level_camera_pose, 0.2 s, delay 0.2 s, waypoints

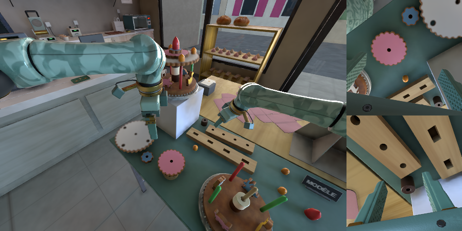R 235 426 432, -17 94 30, -87 0 -50, 54. L -61 296 303, 0 100 1, -4 -1 100, 108. Base. Head 0 41. Camera 537, 0 66 75, 100 0 0
R559606358483594530413500450054 L485574326500600501496499600108 B500500500 E500500

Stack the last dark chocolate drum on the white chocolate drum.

L485574326500600500495500600108 B500500526
